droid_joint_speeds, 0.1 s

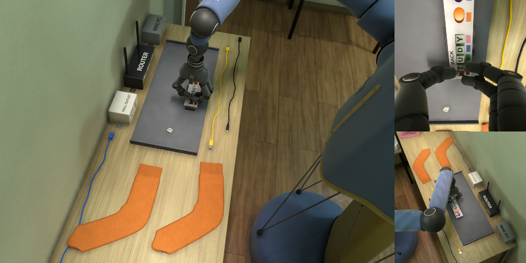R joints 108 18 -117 108 -65 10 -13, 698 2 42, 0 0 -100, -98 -20 0, 12, tips 0 -19 158, 15 19 159, -15 13 158. Torso joints 564. Camera 315 925 1098, 22 -58 -79, -89 -44 8

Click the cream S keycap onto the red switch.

[0.02, 0.06, 0.03, 0.09, 0.05, -0.11, 0.04, 0.88, 0.000, 0.000, 0.000, 0.000, 0.000, 0.000, 0.000, 0.000, 0.000, 0.004]
